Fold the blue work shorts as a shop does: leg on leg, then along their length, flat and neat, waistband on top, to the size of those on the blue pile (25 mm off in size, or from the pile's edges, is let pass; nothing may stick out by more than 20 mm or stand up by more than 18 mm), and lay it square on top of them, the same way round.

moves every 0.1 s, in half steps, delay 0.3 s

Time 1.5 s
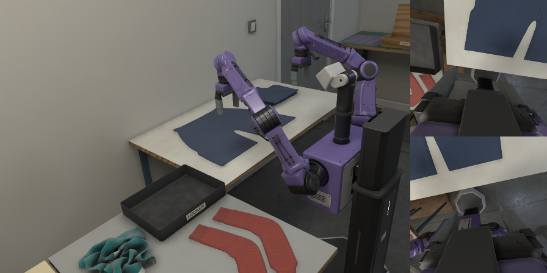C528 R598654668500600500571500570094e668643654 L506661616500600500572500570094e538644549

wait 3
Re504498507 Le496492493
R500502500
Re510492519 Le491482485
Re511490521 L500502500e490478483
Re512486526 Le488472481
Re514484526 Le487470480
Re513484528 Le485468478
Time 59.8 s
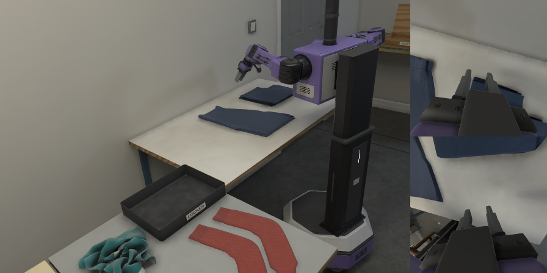C528 R634696769476593472551537578051e730634774 L530694811454586523560512579036e552628717

R468500490510482501500 L488500433485524496500
R465500491510480501500 L487502429485526496500
R462500488512478501500 L488502427483528494500e438472443
R458500487512478501500 L487502422483530494500e437478438
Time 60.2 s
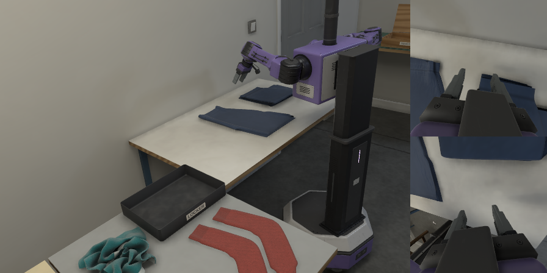C528 R630696768477594474544534583061e726634778 L528695803457587522568515572060e543622711

R456500485512476503500 L485500420483532494500e438484437
R453500484512476503500 L486502416483534496500e441486433
R451502483512474501500 L485500414483534496500
R449502483512474501500 L486502412483534496500
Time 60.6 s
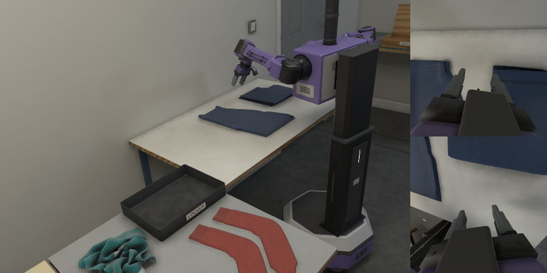C528 R624696766480595477535529589061e719633782 L526695792462590521578519559060e533616703

R447502482512472501500 L486502412481536495500
R443500481512470501500e426500524 L486502410481536493500
R441502481512470501500 L487502408481538493500
R440502478512470501500 L485502407483538494500e457506417
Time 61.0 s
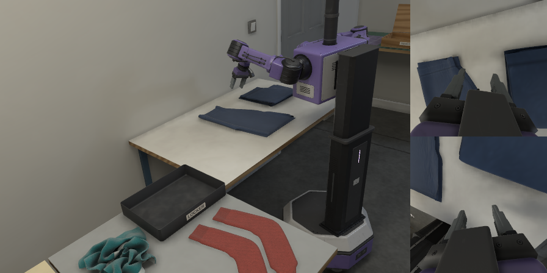C528 R617696764482596481522523595061e709632787 L524695779468593519588522542060e524614692

R438502478513468499500 L485504407483538494500e462508416
R436500475511468499500 L485504405485538494500e466510415
R436500475511468499500 L487502406485538494500e470512414
R436502475511468499500 L487502406485540494500e475514413
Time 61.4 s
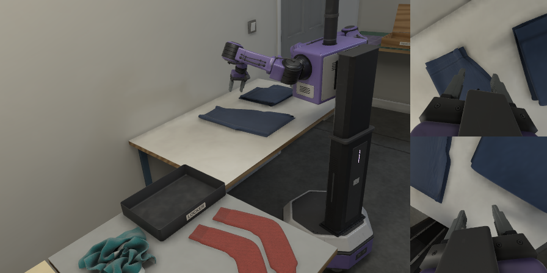C528 R608697761484598484506517598061e697632791 L522695764475595516595522521060e517613679

R434502475511466499500 L488502408485540494500e479518414
R430504474511466499500 L488504408485540494500
R428504473509464498500 L488504408485540492500
R423506470509462496500e401508483 L489508406487542493500
